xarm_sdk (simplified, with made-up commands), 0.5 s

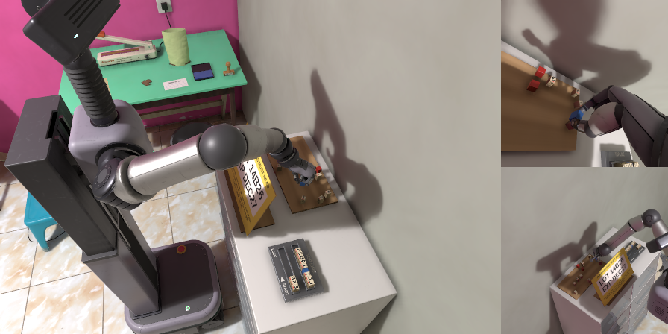R 554 -98 83, 0 1 -100, 89 -45 0, 5, tips 13 26 104, 14 50 105, 6 37 53, -8 35 48. Base. Camera 264 -672 899, 14 63 -76, 97 -23 -2
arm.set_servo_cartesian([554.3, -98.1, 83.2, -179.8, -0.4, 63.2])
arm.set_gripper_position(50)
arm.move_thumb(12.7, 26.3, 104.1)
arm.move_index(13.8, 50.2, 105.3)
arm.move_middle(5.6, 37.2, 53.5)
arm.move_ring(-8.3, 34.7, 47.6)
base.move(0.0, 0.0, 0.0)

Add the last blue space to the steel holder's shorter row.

arm.set_servo_cartesian([510.9, -190.5, 91.3, -180.0, 0.1, 7.5])
arm.set_gripper_position(0)
arm.move_thumb(14.7, 35.3, 101.1)
arm.move_index(15.0, 41.0, 102.3)
arm.move_middle(5.7, 38.2, 52.3)
arm.move_ring(-8.3, 35.8, 46.3)
base.move(-0.2, 0.0, 0.0)
